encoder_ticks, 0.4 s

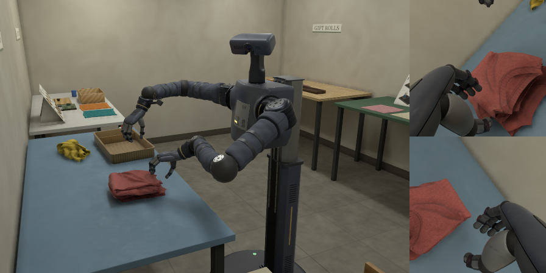R joints 89 68 -85 111 -101 59 -159, 538 -270 219, 0 0 -100, 90 43 0, 45, tips 15 17 124, 21 77 125, 4 77 125, -12 77 121, -28 79 109. L joints 65 22 -94 119 6 -73 80, 477 -67 109, 34 -17 -93, -83 42 -38, 47, tips 15 -16 124, 21 -78 125, 4 -78 125, -13 -79 121, -28 -81 109. Torso joints 694. Base. Camera 818 1359 724, -34 -89 -30, -93 36 -1
3059,2825,1082,3314,897,2720,235,45,15,17,124,21,77,125,4,77,125,-12,77,121,-28,79,109,2788,2303,981,3400,2113,1214,2957,47,15,-16,124,21,-78,125,4,-78,125,-13,-79,121,-28,-81,109,694,0,0,2048

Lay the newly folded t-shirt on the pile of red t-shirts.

3059,2825,1082,3314,897,2720,235,45,15,18,124,21,77,125,4,76,125,-12,77,121,-28,79,109,2890,2327,1018,3365,2361,1322,2805,58,15,-10,124,21,-84,125,4,-85,125,-13,-85,121,-28,-87,109,694,0,0,2048
